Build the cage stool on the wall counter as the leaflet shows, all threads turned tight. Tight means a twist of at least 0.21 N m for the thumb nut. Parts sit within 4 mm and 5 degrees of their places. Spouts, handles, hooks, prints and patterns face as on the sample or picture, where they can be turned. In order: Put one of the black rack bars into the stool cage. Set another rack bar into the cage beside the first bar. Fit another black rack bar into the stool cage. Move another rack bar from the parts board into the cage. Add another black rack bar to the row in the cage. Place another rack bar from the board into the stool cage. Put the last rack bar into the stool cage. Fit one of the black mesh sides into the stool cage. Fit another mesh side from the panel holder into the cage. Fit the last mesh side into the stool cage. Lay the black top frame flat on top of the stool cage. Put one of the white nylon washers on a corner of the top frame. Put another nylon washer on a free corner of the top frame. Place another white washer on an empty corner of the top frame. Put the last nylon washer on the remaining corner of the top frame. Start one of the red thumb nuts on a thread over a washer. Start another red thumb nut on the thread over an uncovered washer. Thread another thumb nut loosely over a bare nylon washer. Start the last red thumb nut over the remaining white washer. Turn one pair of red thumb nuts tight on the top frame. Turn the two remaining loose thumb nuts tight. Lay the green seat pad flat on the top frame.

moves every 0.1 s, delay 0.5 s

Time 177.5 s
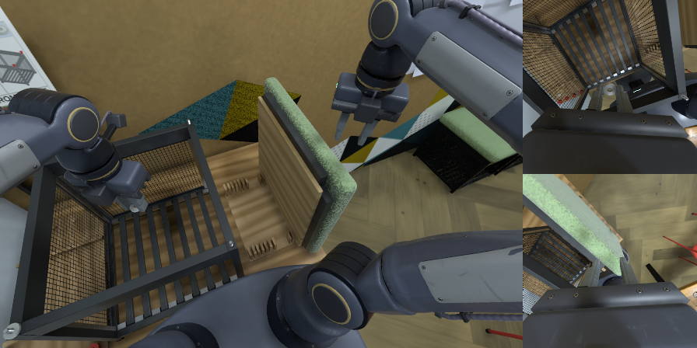C554 R546591340499600503595502469036e578538267 L439609310499600500598501482022e418532237

L550504486500517499500
L547507487500516499500
L535509490500510499500
L524510493500505500500
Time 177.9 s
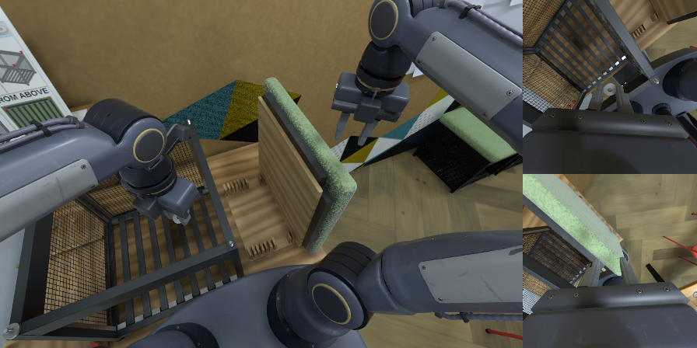C554 R546591340499600503595502469036e578538267 L462610304499600500590501457022e421531241

L511508496
L503505498
L499503499
L499502499
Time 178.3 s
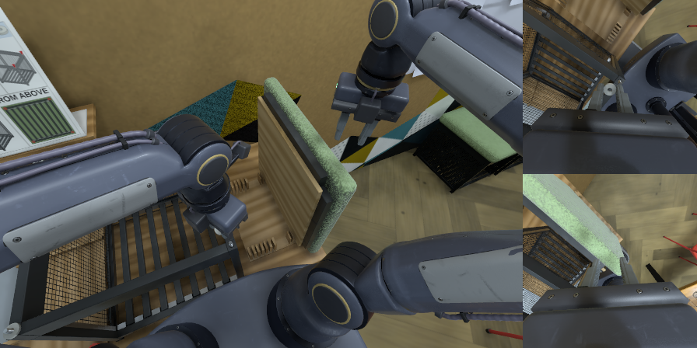C554 R546591340499600503595502469036e578538267 L482612299500600500578500437022e426531248

hold
hold
hold
hold
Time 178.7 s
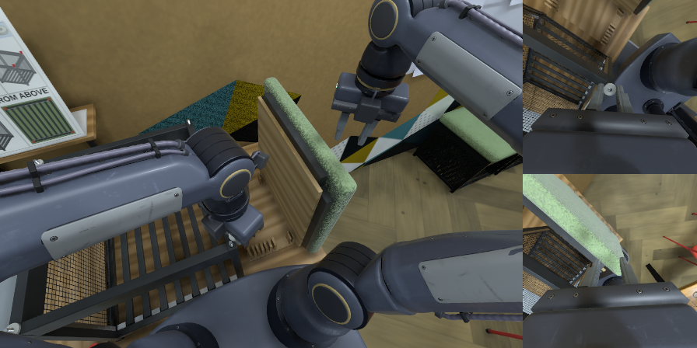C554 R546591340499600503595502469036e578538267 L487615298500600500576500435022e429531253

hold
hold
L498499499
hold
L499500499
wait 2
L498501498
L496502496
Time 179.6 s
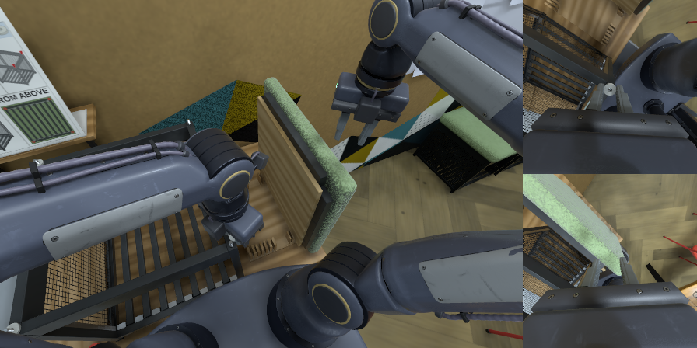C554 R546591340499600503595502469036e578538267 L487615298500600500576500435022e429531252

L495502495
L496502495
L496503496
L497503496
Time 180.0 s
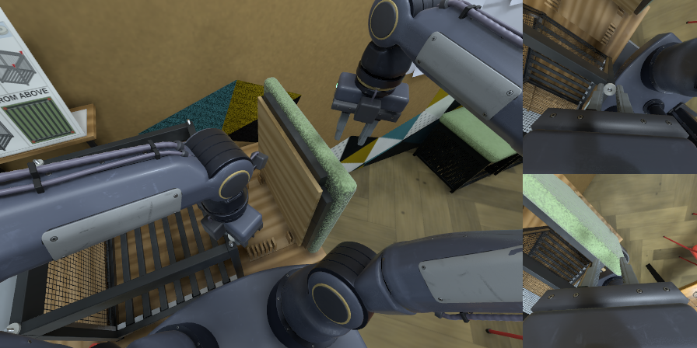C554 R546591340499600503595502469036e578538267 L487616298500600500576500435022e429531252

L498504497
L499505498
L499504499
L499503499
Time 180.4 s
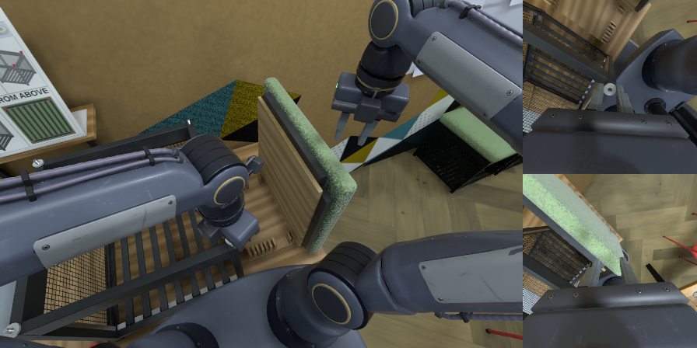C554 R546591340499600503595502469036e578538267 L485617296500600500576500435022e428530251

L500504499
L500505499
L499505500
L499505499
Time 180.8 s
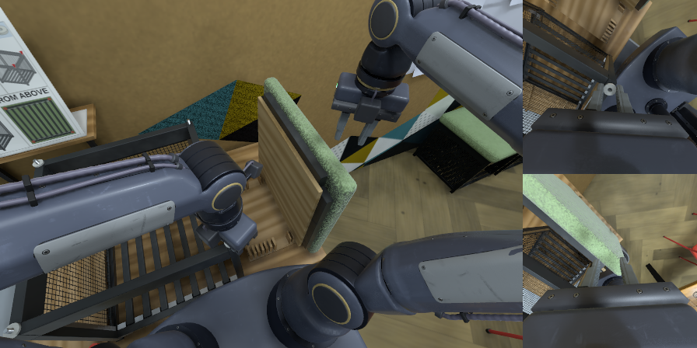C554 R546591340499600503595502469036e578538267 L484619296500600500576500435022e428530251

L499506499
L500505499
hold
hold
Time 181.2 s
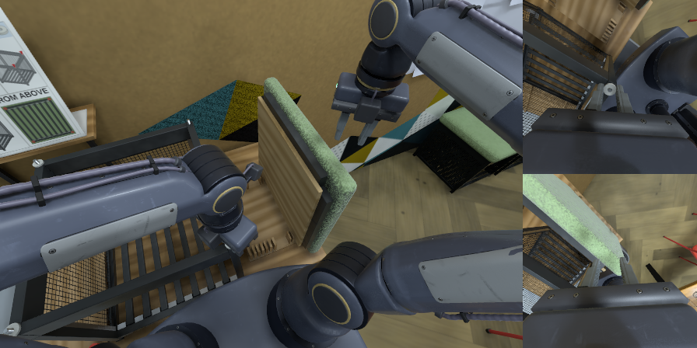C554 R546591340499600503595502469036e578538267 L484621296500600500576500435022e428531252

L499499499500500500510
hold
L499498499
L500496499
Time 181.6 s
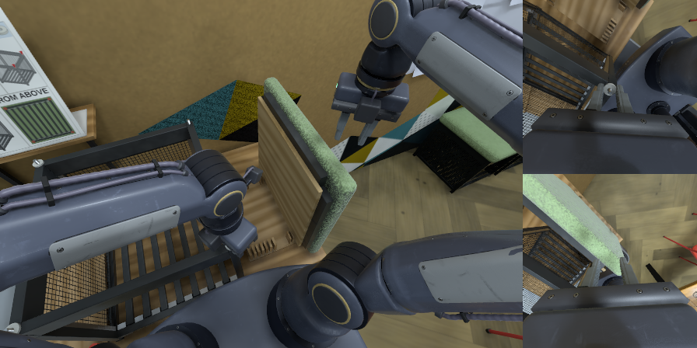C554 R546591340499600503595502469036e578538267 L484623296500600500576500435022e428531253

L500490499
L500483499
L499476499
L500472499
L500475499
L499481499
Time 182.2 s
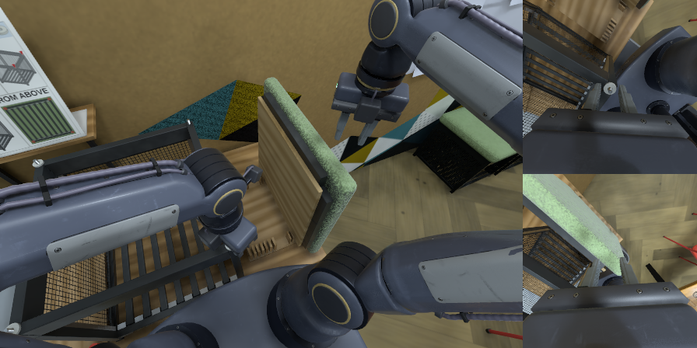C554 R546591340499600503595502469036e578538267 L484622296500600500576500435032e428531252

L499490499
hold
L500500499
hold
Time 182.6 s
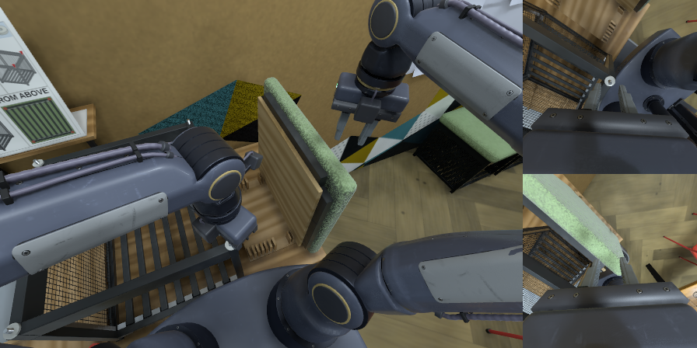C554 R546591340499600503595502469036e578538267 L484611296500600500576500435032e427530249

B500500499
B500499489
B499497472
B498496455
B497495446
B497495444
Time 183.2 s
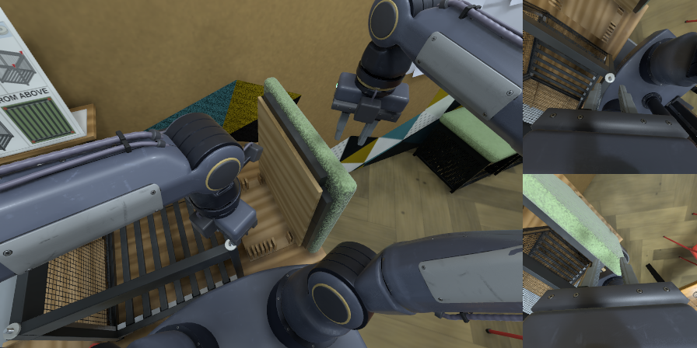C554 R546591340499600503595502469036e578538267 L484608296500600500576500435032e426530247

B498496454
B499497471
hold
hold
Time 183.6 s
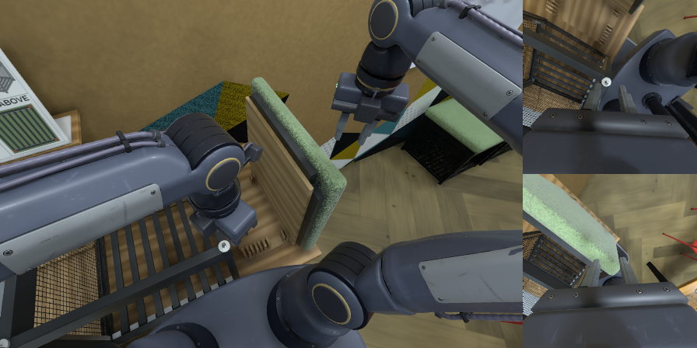C554 R546591340499600503595502469036e578538266 L484608296500600500576500435032e426530247

hold
hold
hold
L488499497
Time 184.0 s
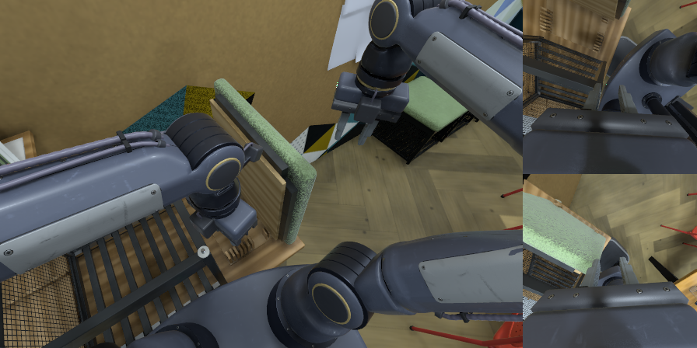C554 R546591340499600503595502469036e578538267 L484608296499600500576500435032e426530248

L473499495500499500500
L458499494
L449498494500498500500
L445498497
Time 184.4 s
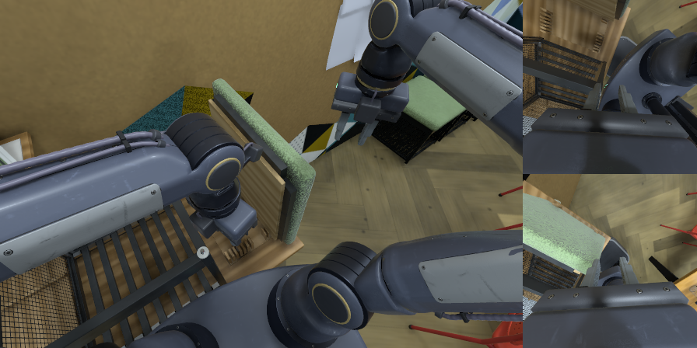C554 R546591340499600503595502469036e578538267 L484608296500600500576500435032e426530247

L443498499499498501500
L443498499499497501500
L442497498
L442497496500498501500
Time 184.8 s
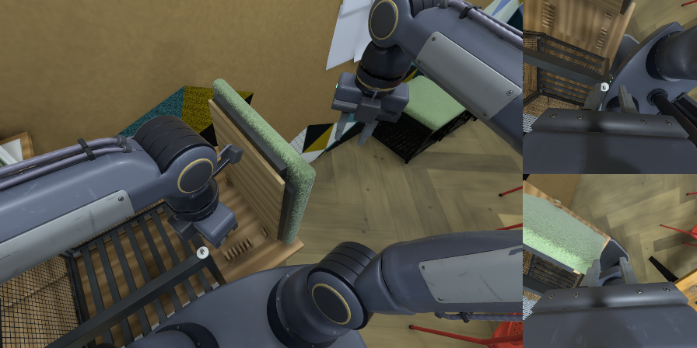C554 R546591340499600503595502469036e578538267 L474608295500600500577500436032e422531240

L442498495500497501500
L443498492499497501500
L444498489499497501500
L444498486500497501500
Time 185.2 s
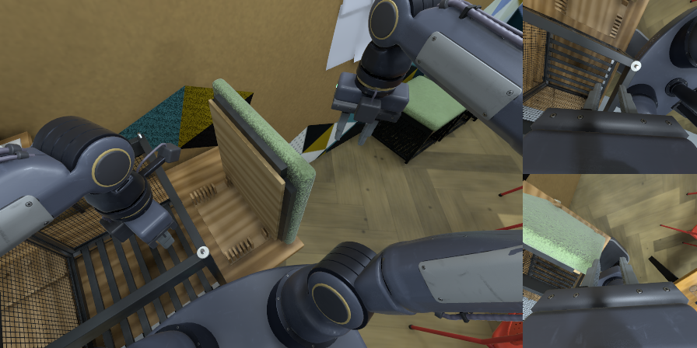C554 R546591340499600503595502469036e578538267 L451607294500600499579500439032e418533226

L445498484500498501500
L447497481499498501500
L448497478499497501500
L450498475500497501500
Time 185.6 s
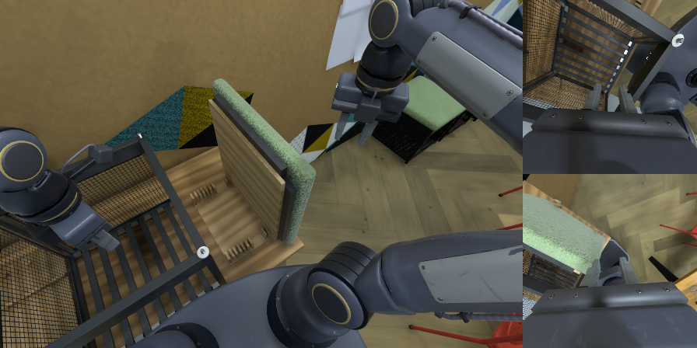C554 R546591340499600503595502469036e578538267 L427606292500600498581499441032e418534217

L451499472500498501500
L451498469499498501500
L453498467499497502500
L455499464
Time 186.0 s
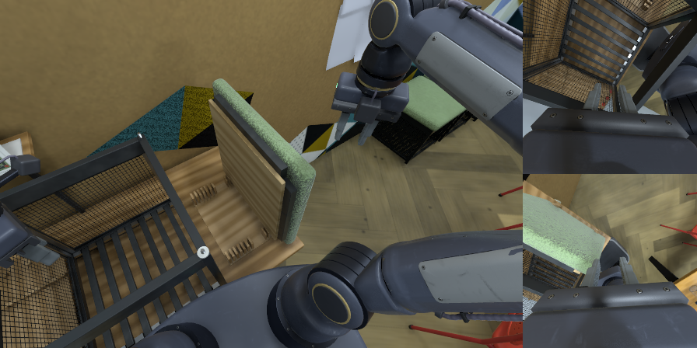C554 R546591340499600503595502469036e578538267 L403605286500600498583499444032e421535212

L457500462500497501500
L459503461499497501500
L461507462499497501500
L462514461
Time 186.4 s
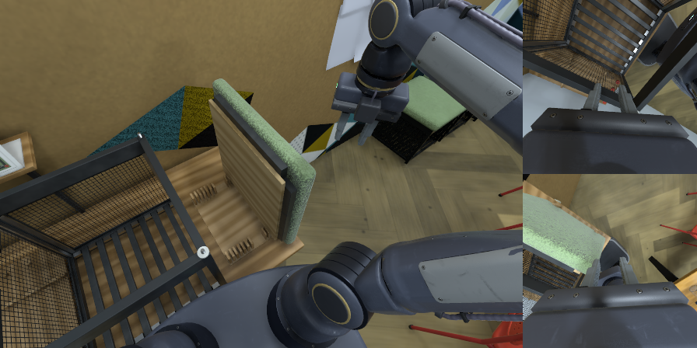C554 R546591340499600503595502469036e578538267 L382605274500600497585499447032e423535211

L466522462499498501500
L471530465499497501500
L474537468
L479544472500498501500
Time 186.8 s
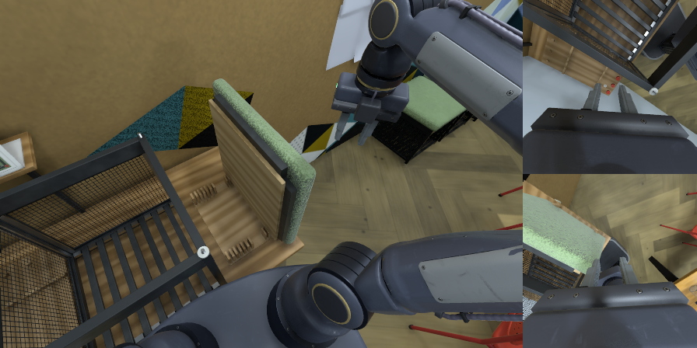C554 R546591340499600503595502469036e578538267 L363605259499600497587500451032e424534213

L485548476
L490550480
L492553482
L494554483
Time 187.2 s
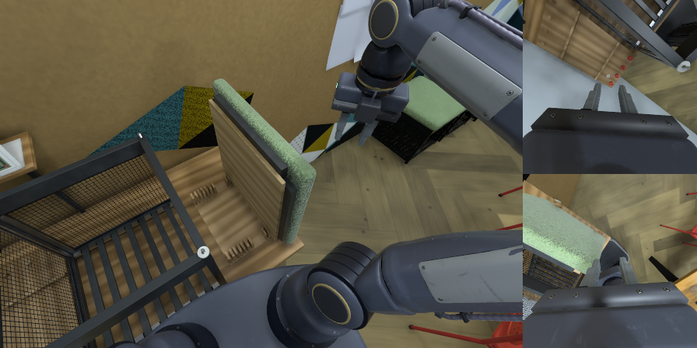C554 R546591340499600503595502469036e578538267 L348614243498600496589499454032e420533222

L495555483e462525521
L495553484
L495552485
L495552484
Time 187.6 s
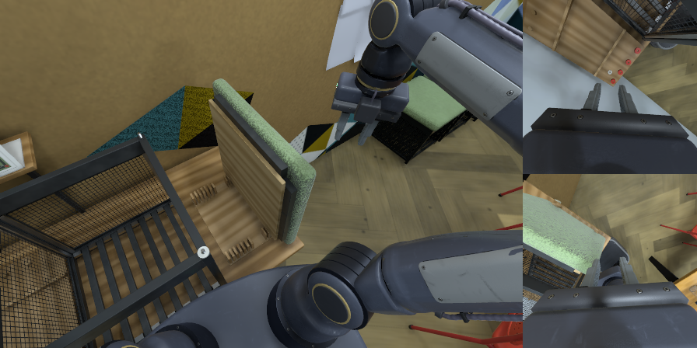C554 R546591340499600503595502469036e578538267 L341634232498600496590500456032e409536238

L495554484
L494553484
L495551485
L496549486e474538491
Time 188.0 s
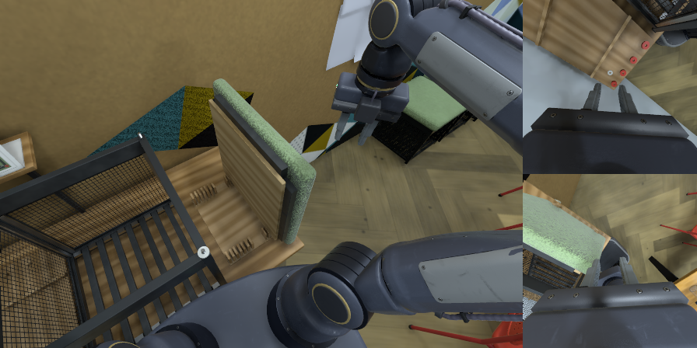C554 R546591340499600503595502469036e579538267 L338658224498600495590500456032e393546246

L496544488
L497536491
L499528493
L500523495
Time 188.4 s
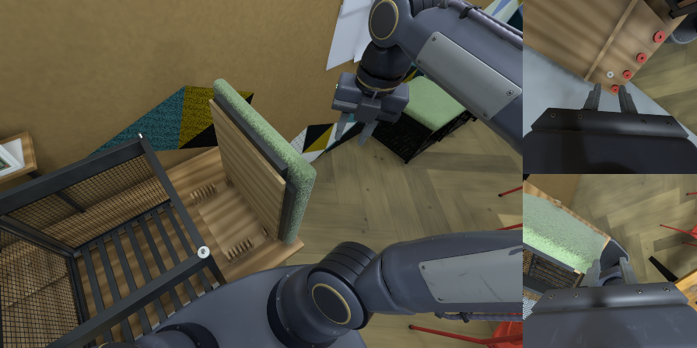C554 R546591340499600503595502469036e579538267 L335681218498600495590500456032e378561245

L499520496
L500512498
hold
hold
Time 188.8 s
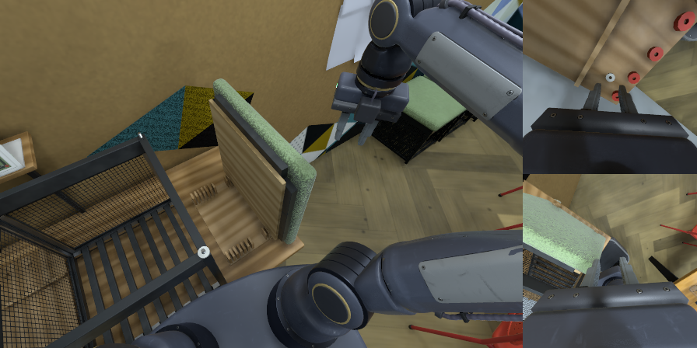C554 R546591340499600503595502469036e579538267 L334701213498600495590500456032e369576240

hold
L500499500
hold
L501503500
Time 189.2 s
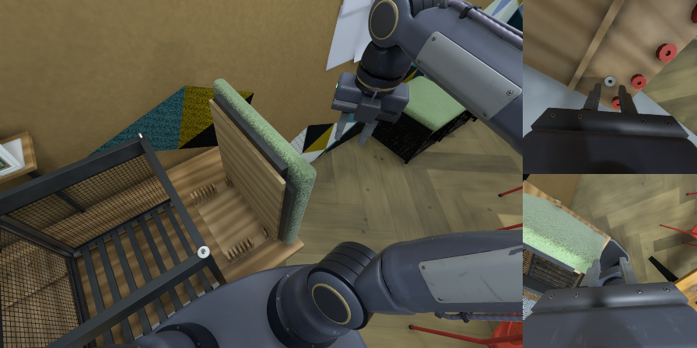C554 R546591340499600503595502469036e579538267 L333709211498600496590500456032e366583238

L501511500
L501516500
L501517500
L501512500
L501505500
hold
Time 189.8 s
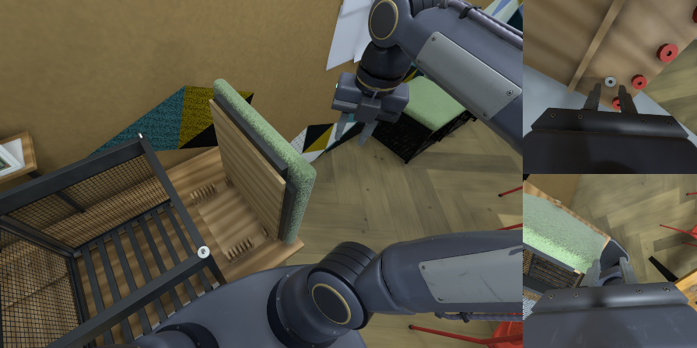C554 R546591340499600503595502469036e579538267 L333710211498600495590500456032e366583238

hold
hold
hold
L501499500
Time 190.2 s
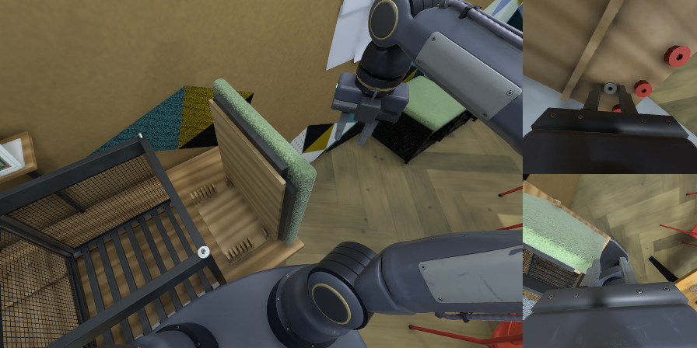C554 R546591340499600503595502469036e579538267 L333717211498600495590500456032e364589237

L502499500
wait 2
L501499500
hold
L501499500500500500485
hold
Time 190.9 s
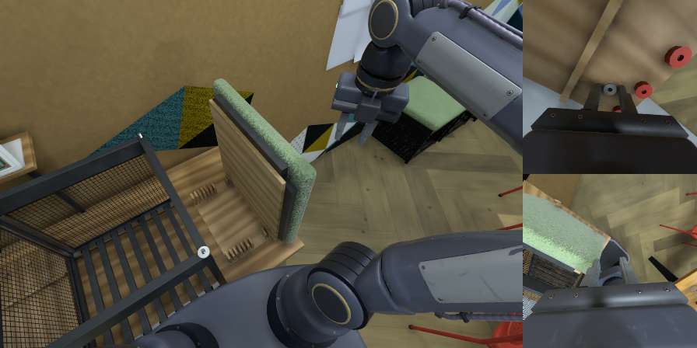C554 R546591340499600503595502469036e579538267 L333717211498600495590500456032e364589237

hold
L500499500
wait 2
L501499500500500500493
L501499500500500500504
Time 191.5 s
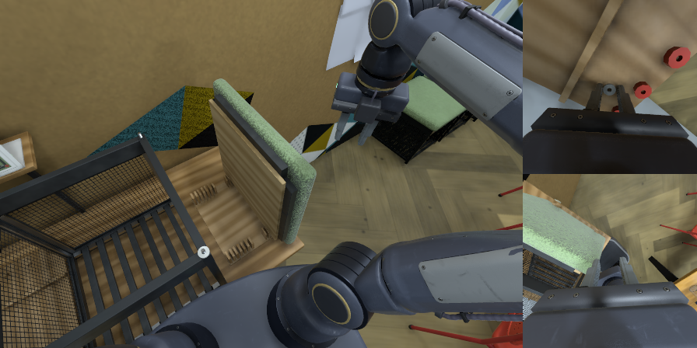C554 R546591340499600503595502469036e579538267 L334717211498600495590500456023e364589237

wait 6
L501487500
L501473501e507479507
L502459505e512467512
L503451509500501500500e517460514
L503446513500502500500e521457515
L504446517
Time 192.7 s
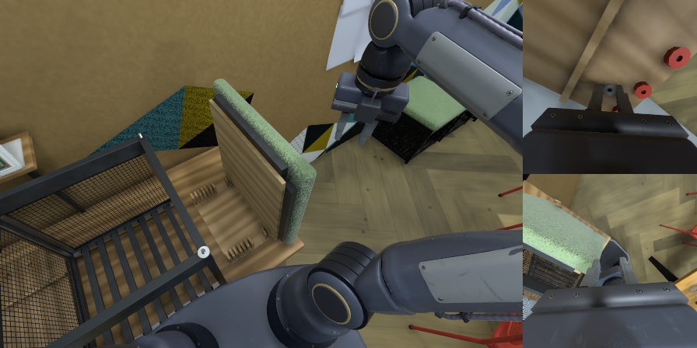C554 R546591340499600503595502469036e579538267 L333717212498600495590500456023e364589237

L504447519500502499500
L504448519
L505446519500502500500
L505447519500502500500
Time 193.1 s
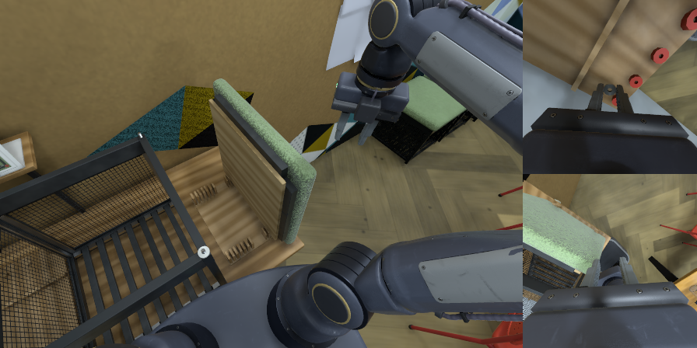C554 R546590340499600503595502469036e579538267 L334701213497600495589500455023e369576241

L504447519500502500500e534470505
L504448519e533473502
L504448520500502499500
L504447520
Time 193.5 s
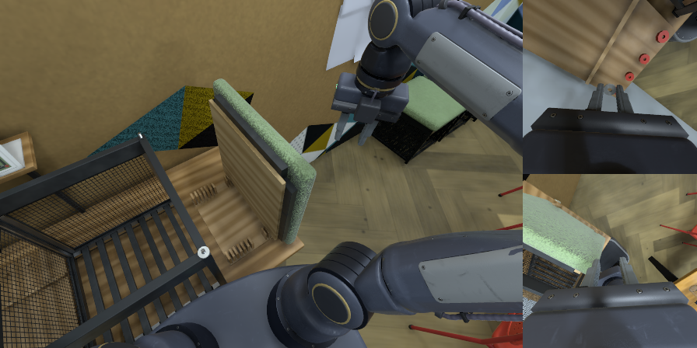C554 R546591340499600503595502469036e579538267 L335678221497600496588500453023e380559246

L505448519500502500500
L505448520
L506448523500502500500
L508451526
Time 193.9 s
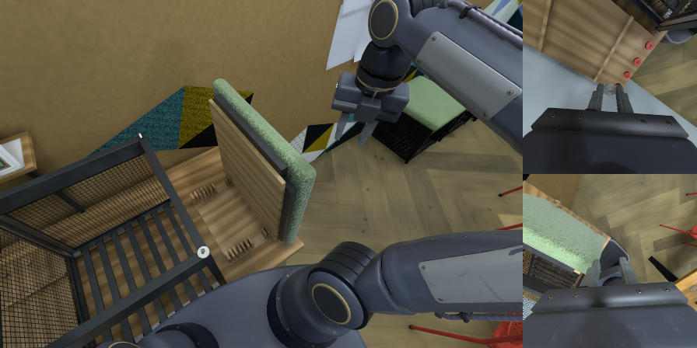C554 R546591340499600503595502469036e579538267 L337656229497600496587501451023e395545248

L512456531500502499500
L515460536
L519467540500502500500
L522473543500502500500
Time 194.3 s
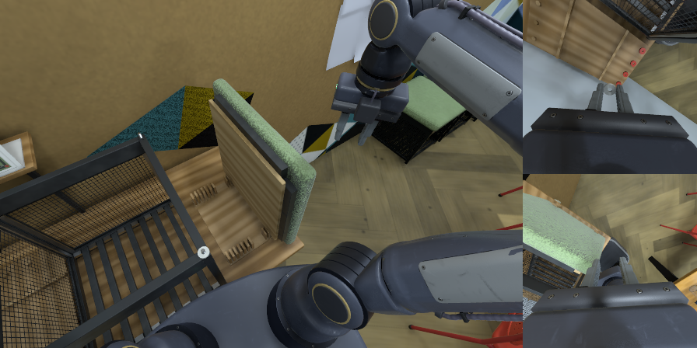C554 R546591340499600503595502469036e578538267 L339634238497600496586501448023e409536240

L525481547500502500500
L525488545
L516495528
L507498510
